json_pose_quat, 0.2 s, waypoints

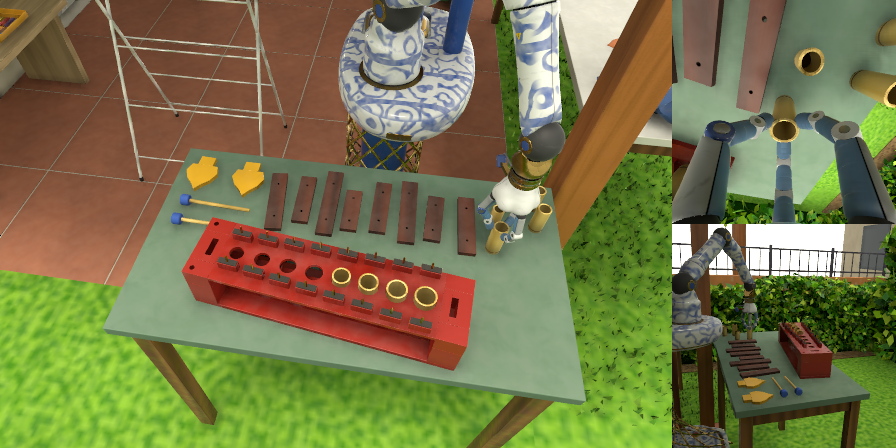R 425 279 84, 0 0 -100, 22 98 0, 28, tips 0 -22 147, 20 12 146, -19 11 146. Base. Camera 1091 16 901, -60 -9 -79, -15 99 0
{"arm": {"position": [0.425, 0.279, 0.084], "rotation": [0.001, 0.109, 0.994, 0.000], "gripper": 0.028, "thumb": [0.000, -0.022, 0.147], "index": [0.020, 0.012, 0.146], "middle": [-0.019, 0.011, 0.146]}, "base": [0.000, 0.000, 0.000]}

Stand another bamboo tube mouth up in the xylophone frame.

{"arm": {"position": [0.425, 0.279, 0.089], "gripper": 0.014, "thumb": [0.000, -0.013, 0.143], "index": [0.008, 0.005, 0.141], "middle": [-0.008, 0.004, 0.141]}}
